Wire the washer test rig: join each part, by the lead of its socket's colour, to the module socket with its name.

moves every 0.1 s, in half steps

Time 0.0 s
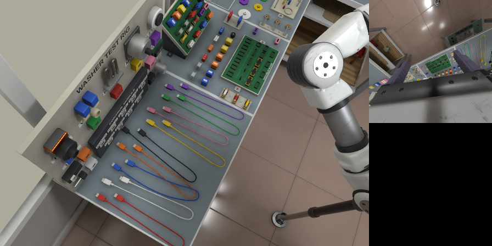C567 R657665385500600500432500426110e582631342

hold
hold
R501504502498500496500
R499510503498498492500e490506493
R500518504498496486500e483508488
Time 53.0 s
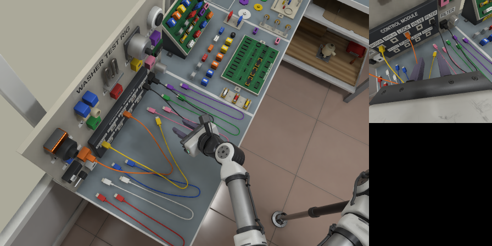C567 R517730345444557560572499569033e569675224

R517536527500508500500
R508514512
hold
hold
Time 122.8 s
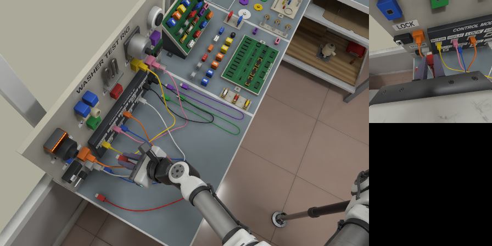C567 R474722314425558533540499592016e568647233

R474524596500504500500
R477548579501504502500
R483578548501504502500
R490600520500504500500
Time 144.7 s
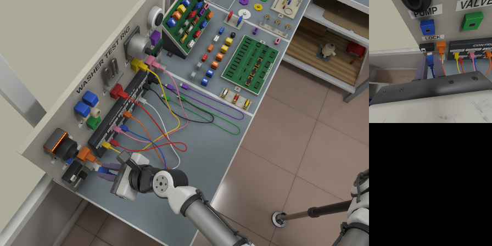C567 R461706299422558524529499596016e573646227

R428480511500512500500e466508536
R447490514500524500500e477506526
R463494511499526503500e484512514
R475498512501520502500e487522506
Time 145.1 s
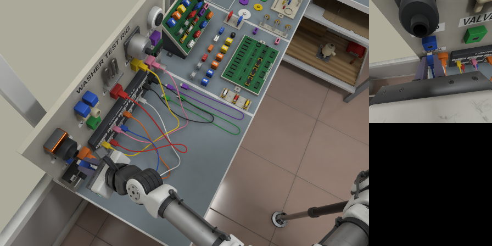C567 R451704302426557535542500591016e567648233

R485500507e492518502
R495502504500504500500e496506502
R501500502
hold
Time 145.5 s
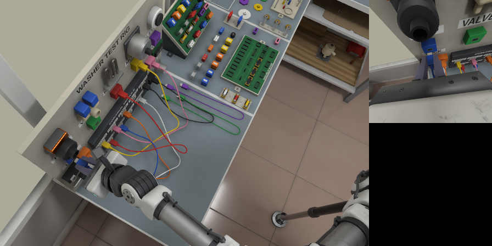C567 R450704303427557537545499589016e566650233

R500500500
R494500505
R490500511500502500500
R486502513
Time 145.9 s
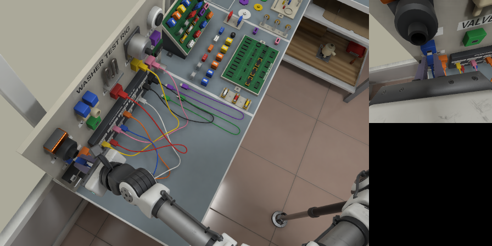C567 R448704304427557538546499589016e565651234

R485502507
R487500506
R487500506
R483500510
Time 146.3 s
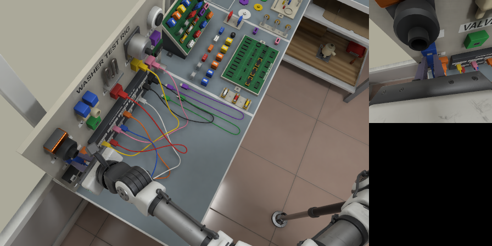C567 R446704305428558538546499589016e564653236

R481500511
hold
hold
R486500509
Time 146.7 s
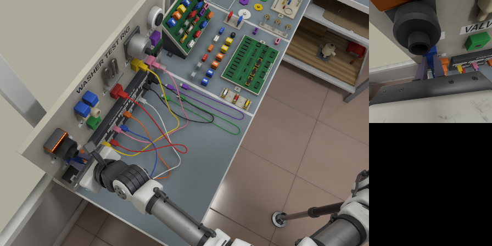C567 R445704305428558537546499589016e563653237

hold
R492500506
R497500504
R504500500
hold
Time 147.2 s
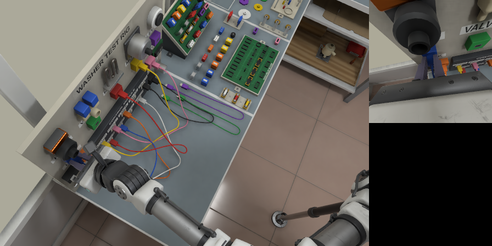C567 R445704305427557538546499589016e563653236

R504500500
hold
hold
R500500500500500500500
hold
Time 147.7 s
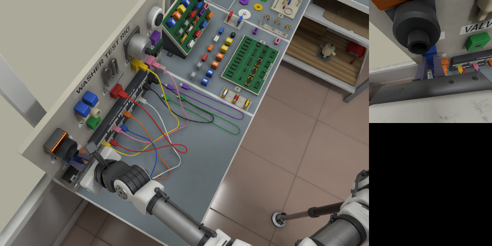C567 R445704305427557538545500589016e563653236

hold
hold
R502500499500500500510
hold
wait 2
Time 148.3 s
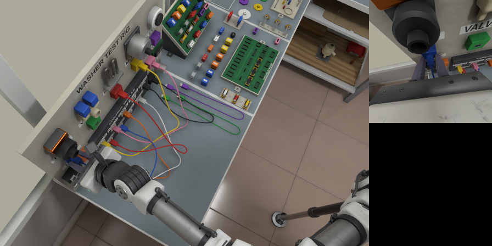C567 R445704305427557538545500589026e563653236

hold
hold
R511494495
R539482484499500498500
R565474487499500498474
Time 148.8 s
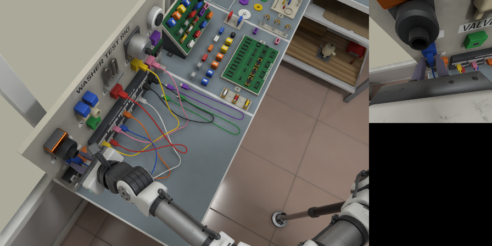C567 R449703304427557537545500589026e565651234

R576476517
R575484556500502500500e518488483
R566492584e500508496
R557498595
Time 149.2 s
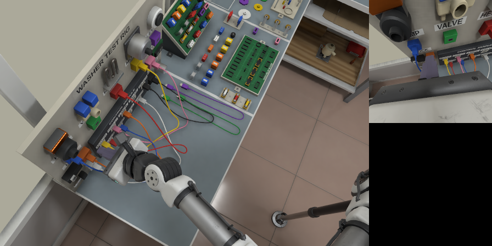C567 R464699312427558538546500589000e570647229

R555498598
R555500598
R555500598
R555500598
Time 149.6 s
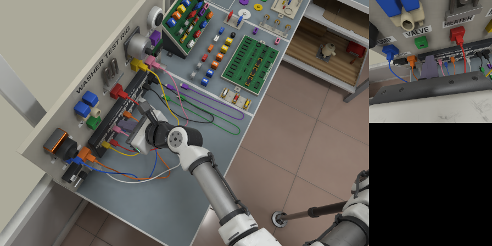C567 R476699333427558538546500589000e565649235

R555498598
R556500597
R556500595500502500500e469500561
R554500596e470496565
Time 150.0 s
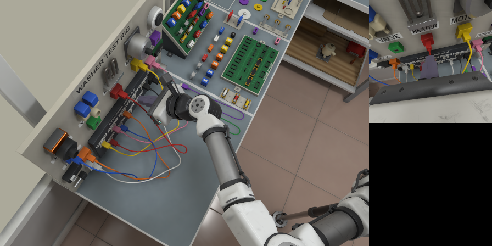C567 R487699353428558538546500589000e558649246

R555500598e470496573
R556500597e472500577
R556500597e475502578
R557504595e478504581
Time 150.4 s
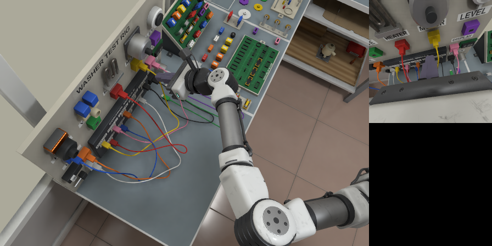C567 R499699373428558538547500588000e553649262

R563516588e480510580
R568536570e484518569
R569560543500502500500e486530546
R567580515e489540527
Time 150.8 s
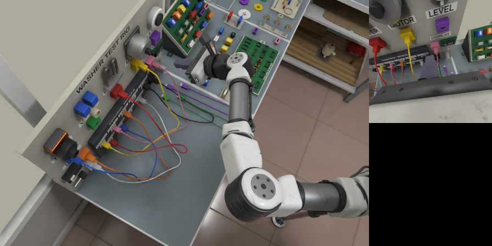C567 R513706387428558538547500588000e549653277

R564588495e490546511
R561590485e491548504
R560590481
R554582484
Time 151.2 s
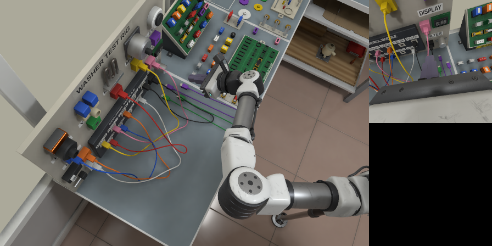C567 R526724385428558539547500588000e548663279

R542566487
R529544491
R513520494
R504506498
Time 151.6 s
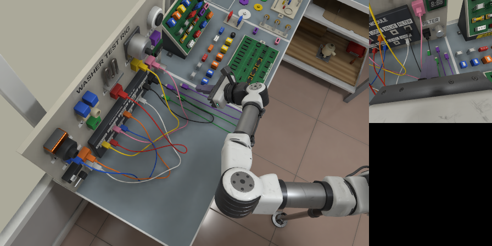C567 R532734383428558539547500588000e547670280

hold
hold
R476520505
R449542508500498500500
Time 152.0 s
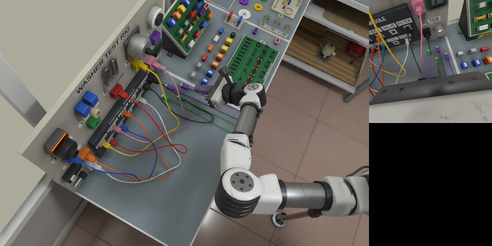C567 R529737383428558538547500588000e547670280

R433562512500496500500
R429572513500494500500
R433580512
R441586510
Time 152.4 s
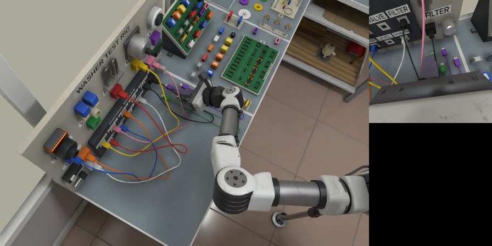C567 R514752386427558536544500590000e547679283

R445588510
R450582512
R465560519
R482534524503500501526
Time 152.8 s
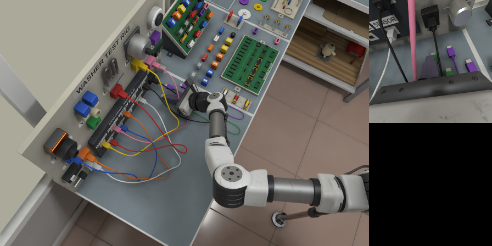C567 R505767389427558536544499590000e548690288

R495512518
R499502507500500500500
hold
hold
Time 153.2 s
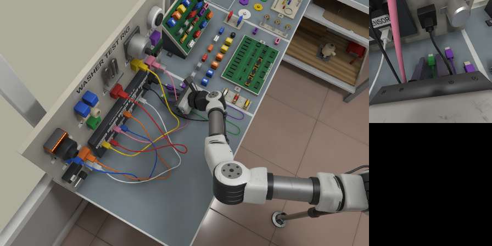C567 R505768391427557536544499590026e549692290

hold
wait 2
R498508501e501500506
R496516502e502504508
R496518502
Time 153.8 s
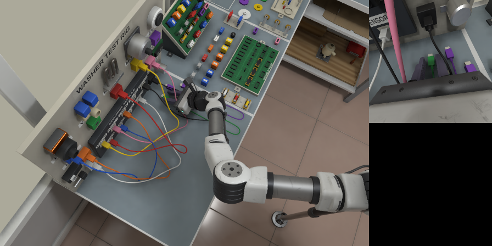C567 R505769391427557536544499590026e549692291

R496516502
R498510501500502500500
hold
hold
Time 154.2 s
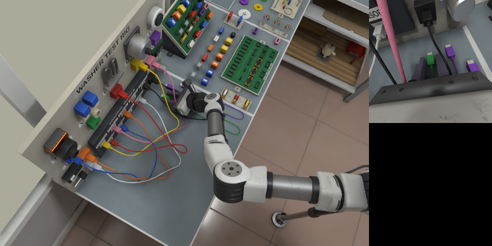C567 R504771391427557537544499590026e549693292

hold
R500500500500500500474
hold
hold
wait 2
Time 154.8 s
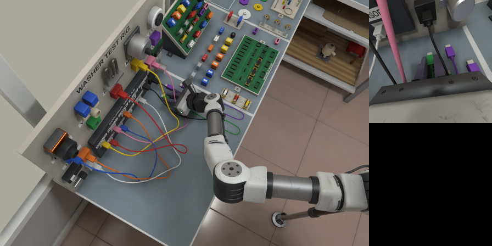C567 R504771391427557537545499590016e549693292

hold
R512492492
R533476476
R549454468
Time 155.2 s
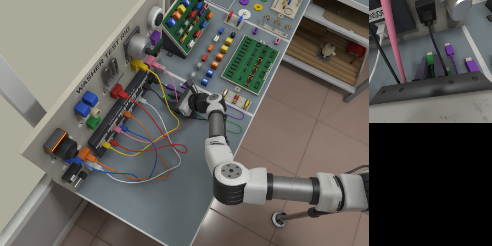C567 R507769389427557537545499589016e549692289

R553430471
R548412480
R543402489
R538398496
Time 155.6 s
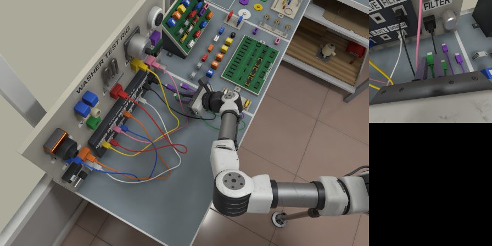C567 R518753384427557537545499589016e547682282

R536398497
R534398497e500430491
R532398498
R504410503
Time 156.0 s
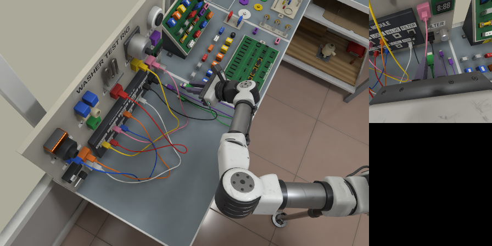C567 R525731383427557537545499589016e547668280

R459434512
R422460521
R404484525
R400496513
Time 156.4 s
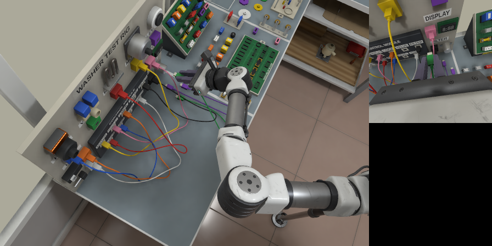C567 R512722387427558537545499589016e548662280

R405500489
R418500457
R435500427
R448508412
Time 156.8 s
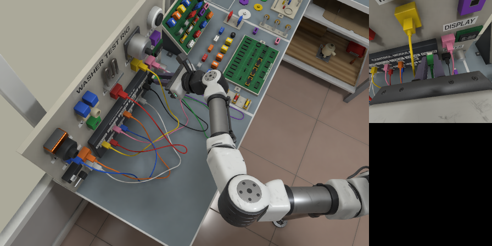C567 R495722380427557537545499589016e548663272

R455522413e514500430
R462550436
R469578472
R475584498
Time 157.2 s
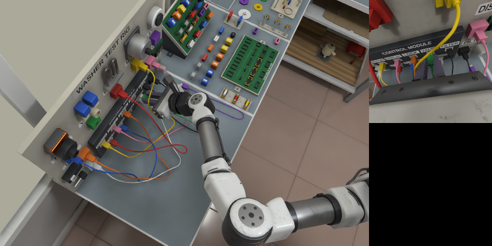C567 R486731367427557537545499589016e549668263

R478566510
R484538508
R494516505
hold
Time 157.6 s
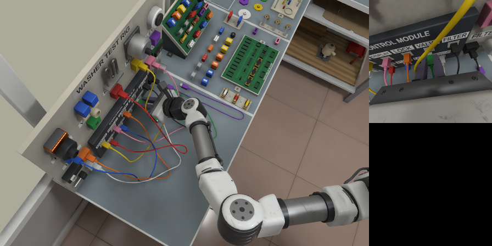C567 R483740369427557537545499589016e548675266

hold
hold
R493498503
R485498505
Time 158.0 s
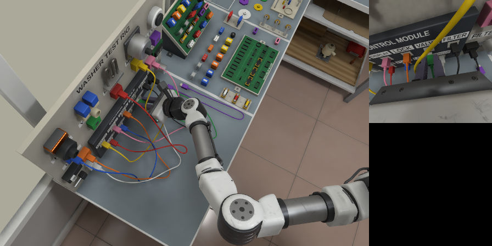C567 R483740369427557537545499589016e548675266

R481498507
R485500507
R488500508
R485498507
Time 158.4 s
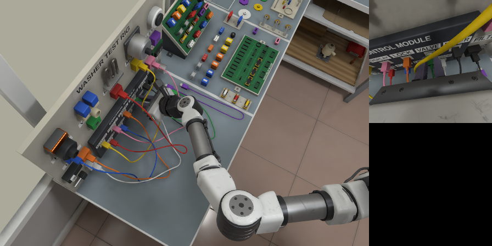C567 R480740370427558537545499590016e548674268

R482498508
R480498509
R479500507
hold
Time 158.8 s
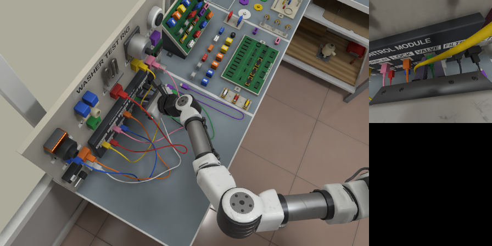C567 R479740371428559537545499589016e548674270

hold
hold
R494498501
R501498497
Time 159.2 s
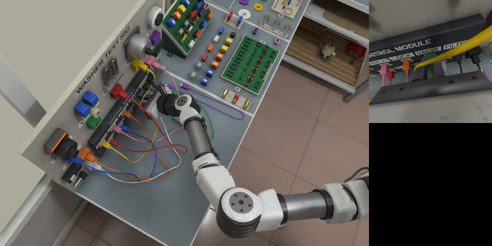C567 R479740371427558537545499589016e548674270

hold
R501498497
hold
hold
R501498497500500500510
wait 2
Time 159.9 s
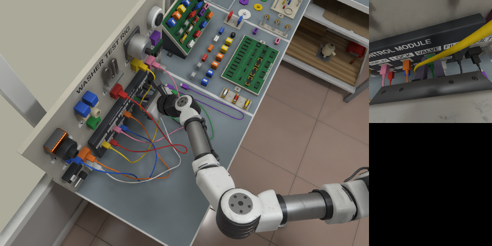C567 R479740371427557537545499589016e548675269

hold
hold
hold
R509486496
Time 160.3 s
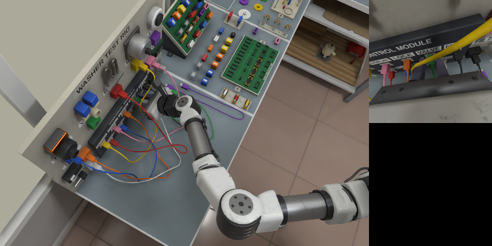C567 R479740371427557537545499589026e548675269

R527458487
R544430480
R554416479
R569428492500498500500
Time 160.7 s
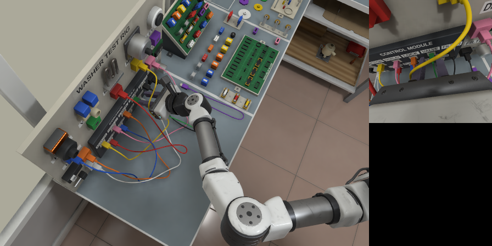C567 R487728367427557537545499589026e550666262

R586454515500494500500
R598478536499492498500e495480531
R603494545499490498500e489494552
R604498549500490500500e487502568
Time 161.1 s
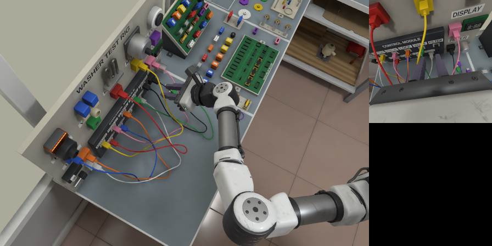C567 R506721372426558533540499591026e549661267

R604500549500490500500e488506574
R601504550498490501500
R600512553498490501500
R589528558500490500500
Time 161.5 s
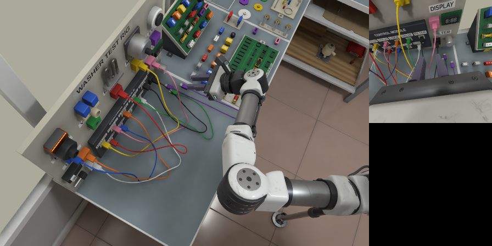C567 R527722382423558528534500594026e547663283

R569548563500490500500
R548556559500492500500
R531550547500494500500
R516534530500496500500
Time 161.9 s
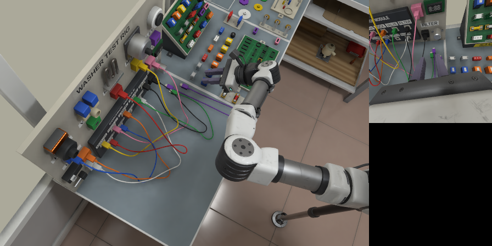C567 R539732394422558523528500596026e549672302

hold
hold
hold
R500500500
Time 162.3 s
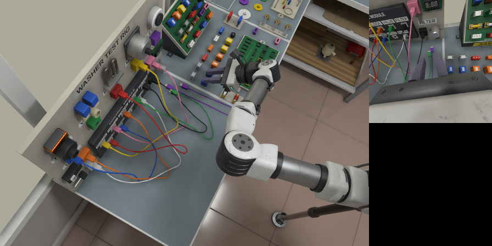C567 R539734395421558522527500596026e549674305

R496504502
R479520503500504500500e497498495
R459540506500508500500
R441558506500510500500
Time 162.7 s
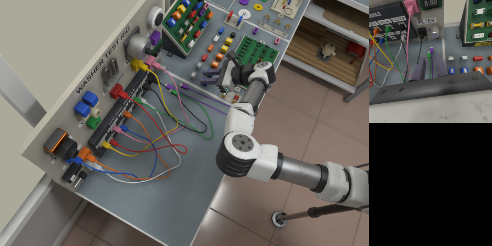C567 R535738396422557524530500596026e549674304

R436570505501510497500
R436576505502508499500
R442580503500504500500
R446582503
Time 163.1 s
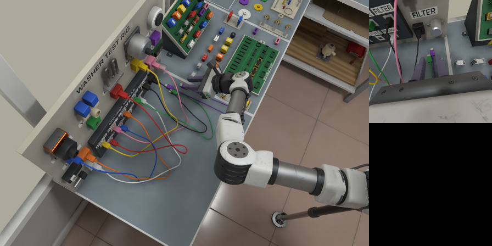C567 R522754398423558528534499594026e549682301

R453578502
R462566500
R473550499
R482536500
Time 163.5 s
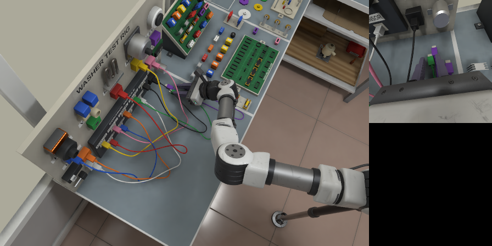C567 R514768398424558528534499594026e550691303

R489526501
R496514500
R500506500
hold
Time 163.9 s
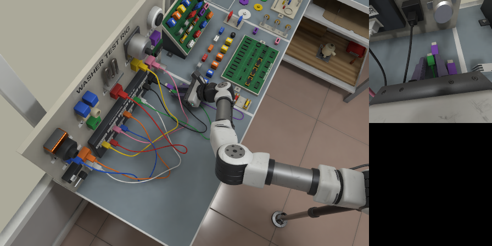C567 R512771398423558529534499594026e551693303

hold
R502504499500500500474
hold
hold
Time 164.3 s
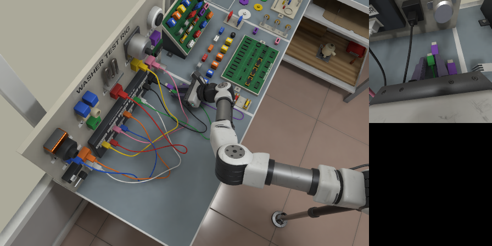C567 R512771398423557529534499594026e551693303

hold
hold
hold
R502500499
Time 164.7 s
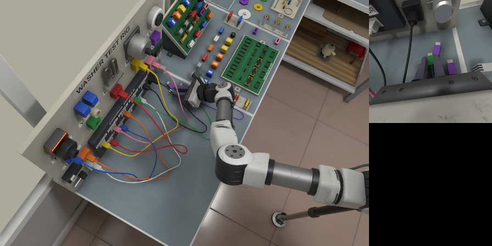C567 R512771398423557529534499594016e551693303

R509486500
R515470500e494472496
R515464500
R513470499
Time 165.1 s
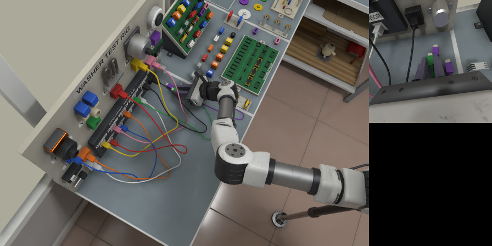C567 R515766398423557529534499594016e550689303

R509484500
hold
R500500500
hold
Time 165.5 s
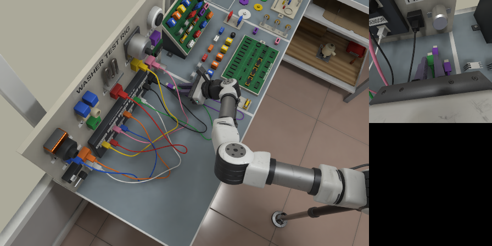C567 R516764398423558529534499594016e550688302

R500496500
R504468500
R510436502
R513410505500502500500
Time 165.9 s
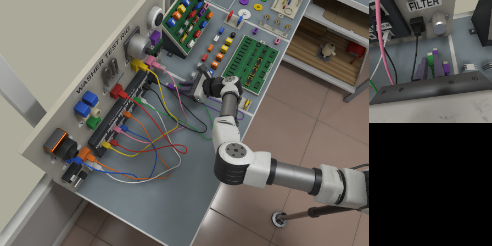C567 R517758398423558529534499594016e549684301

R515398504
R518394505
R517394503500502500500e498434492
R522398496e500432487
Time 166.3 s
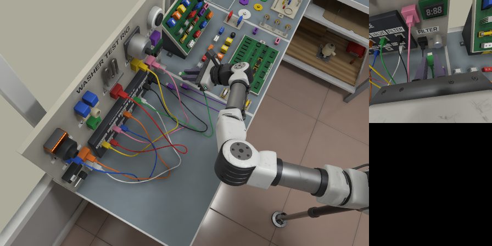C567 R520736399424558530536499593016e548672298

R531404486
R549426464499502498500
R562446444
R566466428500502500500
